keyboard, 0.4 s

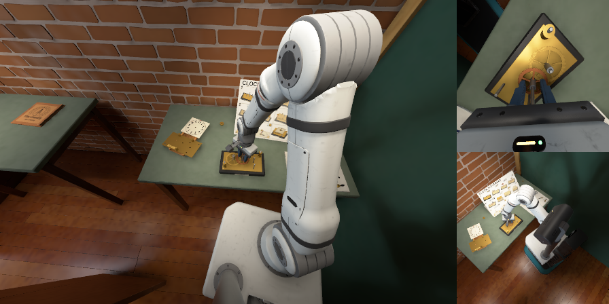R 73 647 403, -1 100 0, -67 0 75, 30. Base. Camera 708, 0 83 55, 100 0 0

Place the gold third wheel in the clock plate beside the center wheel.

> r12
